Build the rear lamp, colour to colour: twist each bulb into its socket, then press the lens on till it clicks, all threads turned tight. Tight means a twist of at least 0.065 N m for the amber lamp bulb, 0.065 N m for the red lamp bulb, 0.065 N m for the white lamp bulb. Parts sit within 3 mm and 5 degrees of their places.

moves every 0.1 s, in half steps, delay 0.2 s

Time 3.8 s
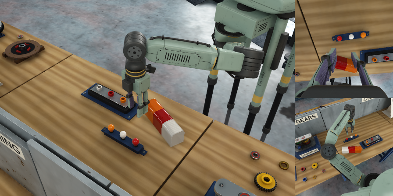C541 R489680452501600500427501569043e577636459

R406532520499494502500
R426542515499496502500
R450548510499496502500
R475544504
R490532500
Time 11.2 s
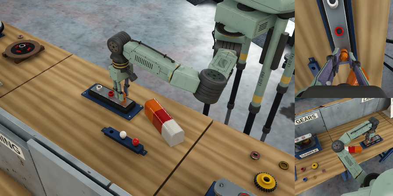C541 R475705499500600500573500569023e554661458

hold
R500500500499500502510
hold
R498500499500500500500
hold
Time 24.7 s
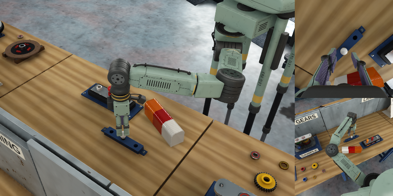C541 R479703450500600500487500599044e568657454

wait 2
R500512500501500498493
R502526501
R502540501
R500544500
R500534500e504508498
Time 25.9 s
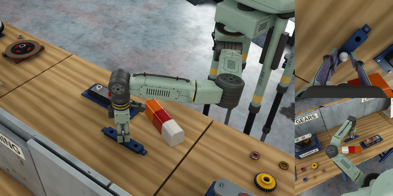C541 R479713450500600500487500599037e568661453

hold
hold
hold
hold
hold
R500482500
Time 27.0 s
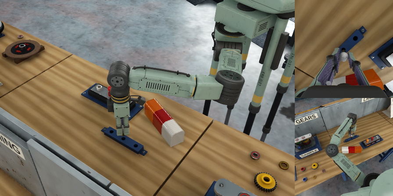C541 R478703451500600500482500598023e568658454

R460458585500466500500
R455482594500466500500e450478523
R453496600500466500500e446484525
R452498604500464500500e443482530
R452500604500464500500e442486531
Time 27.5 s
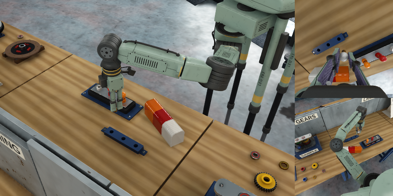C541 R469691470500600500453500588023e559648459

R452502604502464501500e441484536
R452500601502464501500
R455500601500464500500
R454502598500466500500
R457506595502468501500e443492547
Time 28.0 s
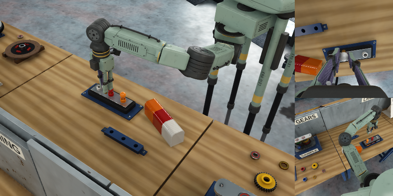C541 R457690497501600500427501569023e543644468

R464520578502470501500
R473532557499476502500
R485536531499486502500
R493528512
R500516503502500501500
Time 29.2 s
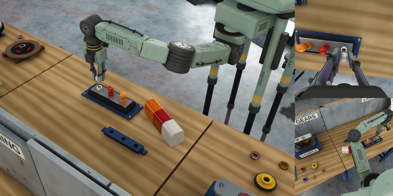C541 R448698518500600500412500547023e528645479

R500518500
R500518500
R500516500
R500518500
R498516499e501502498
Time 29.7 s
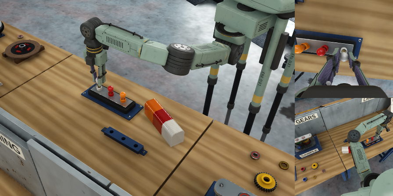C541 R448702518500600500412500547023e528647478

R498514499
R500508500
hold
hold
R498502499500532500500
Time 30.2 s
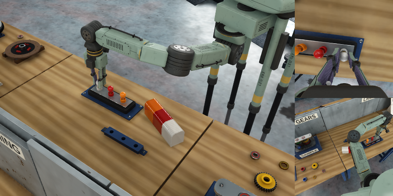C541 R448705518500600500412500547023e528648478

R498502499500566500500e497512498
R498502499500594500500
R498504499500608500500e498516496
R498504499500616500500
R498504499500618500500e498518496
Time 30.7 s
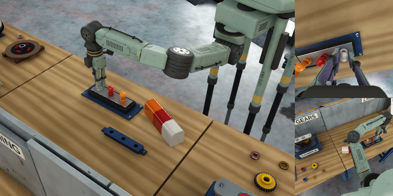C541 R448705518500600500444500583023e528650477

R498504499500616500500
R498504499500612500500e497516498
R498502499500602500500
R498502499500588500500
R498502499500562500500e501506498
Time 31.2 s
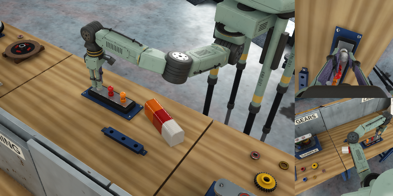C541 R448705518500600500540500591023e527655476

R498502499500540500500
hold
R498502499500506500500
hold
hold
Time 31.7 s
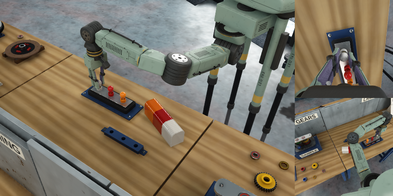C541 R448705518500600500573500569023e526656476

R498502499499502502510
hold
R500500500500500500500
hold
R500498500
hold
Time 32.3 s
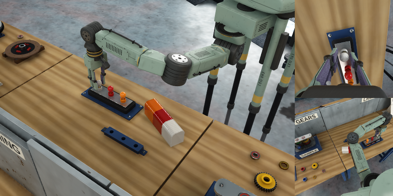C541 R448705518500600500573500568034e527656476

hold
hold
R500484500500500500540
R503464500500496500540
R509446494500474500540
R520442487500450500540e518462496
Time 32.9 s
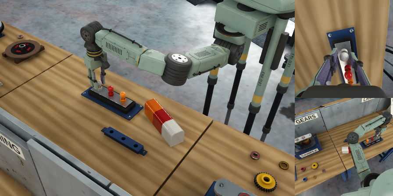C541 R447704518500600500573500568034e526656476

R537456473500432500539e538464479
R557478460500426500500e557472463
R567494453500422500500e569482454
R569498454500424500500e572484457
R570500453501422498500e574482461
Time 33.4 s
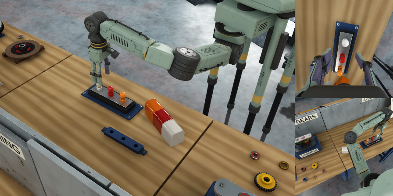C541 R455693513500600500537500593071e534648472

R570500453501420498500e578480466
R569500451501420498500e577480470
R569500451501422498500e579480474
R570500453501420498500e583478479
R569500454498422499500e576498479
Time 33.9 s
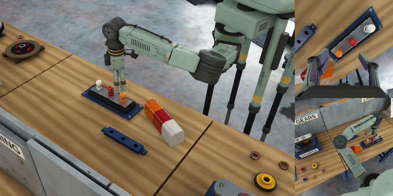C541 R473693501500600500469500595084e554644463

R567500453498424499500e571512478
R566500452501424498500
R567500453501422498500
R569498454500422500500
R569500454500422500500e579506494
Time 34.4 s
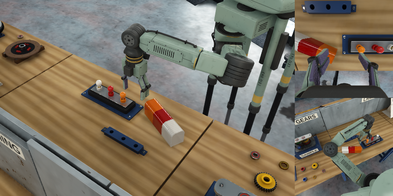C541 R490693489500600500415500552084e575643457

R569500451501422498500e578512496
R567502453501424498500e576502505
R562506457500428497500e575486513
R555512463498436499500
R543520469500448500500
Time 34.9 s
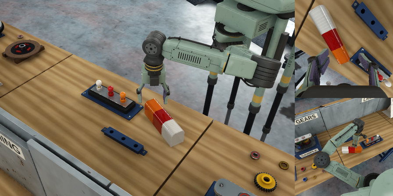C541 R508693476500600500401500486084e596642456

R525524484500472500500
R510522493
R504514498
hold
hold
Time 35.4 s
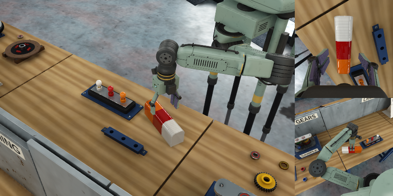C541 R517697470500600500413500451084e607642459

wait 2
R500514500500498500487
R500530500
R500550500
R498560499
R500560500e498520493
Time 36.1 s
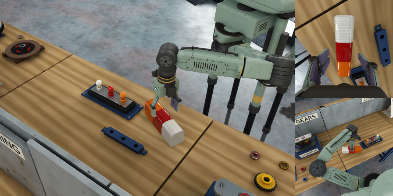C541 R518701470500600500413500451079e607644458

R500552500
R500538500
R500526500
R500512500
hold
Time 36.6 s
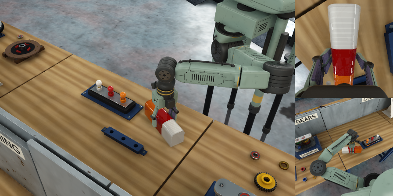C541 R518715470500600500413500450071e607649456

hold
R500500500500500500483
hold
hold
hold
hold
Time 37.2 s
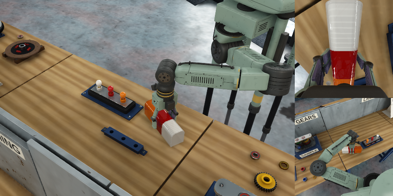C541 R518716470500600500413500451066e607650456

hold
hold
R500500500500500500496
hold
hold
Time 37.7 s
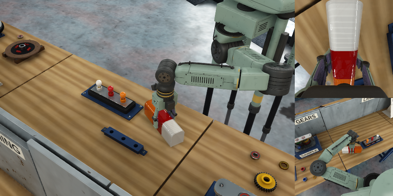C541 R518716470500600500413500451057e607650456

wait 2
R500482500
R500458500500502500500
R500432500500514500500
R499416502500528500500e497470510
R491412506501550498500e486474505
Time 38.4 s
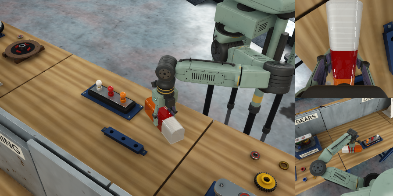C541 R518711470500600500412500452057e607649456

R482420511501570498500e471486499
R465436524500582500500e452498491
R451452533500584500500e436502489
R439470542498582499500
R434484545500582500500
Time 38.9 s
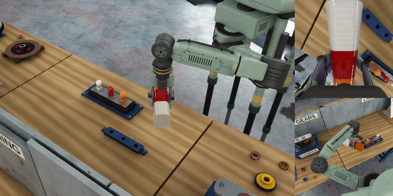C541 R512691474500600500400500505057e602644457

R433496547500582500500
R431500546500584500500e414516498
R432502544499582502500e416512505
R433500547502582501500e417516508
R433500547502584501500e419506515
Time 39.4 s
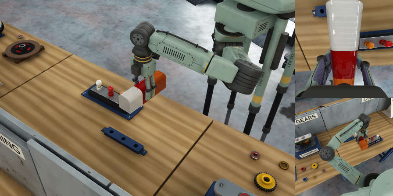C541 R495688485501600500430501571057e580647455

R431500546500584500500e428484523
R431498546499582502500e428486526
R433498547500582503500e424504525
R434500545502582501500e424518525
R434502545500582500500e426518529
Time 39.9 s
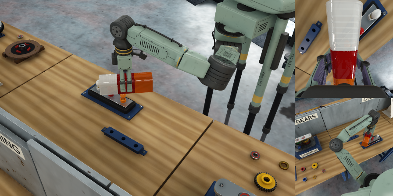C541 R478688497501600500496500600057e559647459

R441506539499570502500e436514529
R453508533499558502500e452512524
R467514521502536501500e468512516
R480516513502514501500
R491512506
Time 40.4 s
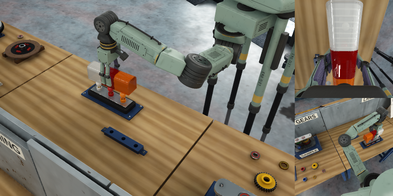C541 R463689507501600500556500583057e541651467

hold
hold
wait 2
R500514500500500500490
R502532501
R502546501
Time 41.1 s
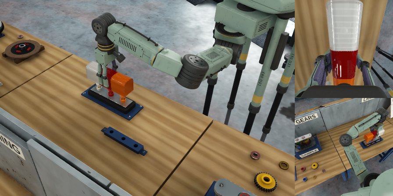C541 R461692508500600500558500582057e539653468

R500546500
R501544498
R500540500e505514494
R500534500
R500524500
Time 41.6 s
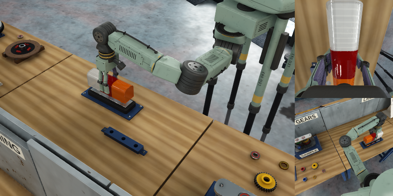C541 R461702508500600500558500582057e539659466

R500518500
R500512500
R500506500
hold
hold
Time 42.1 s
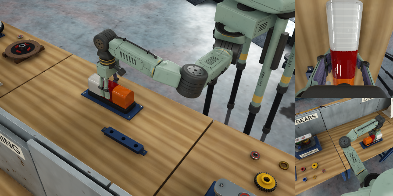C541 R461708508500600500557499582057e539661465

R500508500
R500516500
R500522500
R500526500
R500530500
R498532499
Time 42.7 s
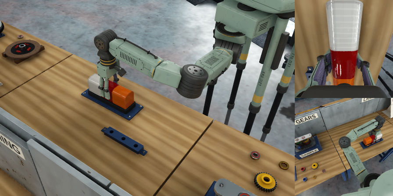C541 R461708508500600500558500582057e539661465

hold
hold
R498520499
R498510499
R498504499
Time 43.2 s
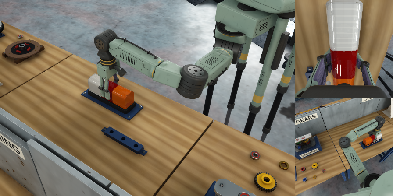C541 R461709508500600500558500582057e539662465

R498498499
R498496499
hold
hold
R500500500500500500500
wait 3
R500500500500500500513
hold
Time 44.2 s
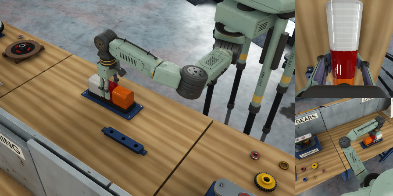C541 R461709508500600500558500582057e539662465

hold
hold
hold
hold
R500494500500500500514
R500480500
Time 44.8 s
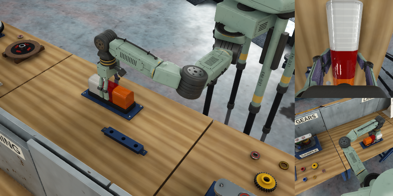C541 R461709508500600500558500582070e539662465

R498460499
R498438499e498466509
R500422500e504434515
R502412501e506424519
R502416501e503436520
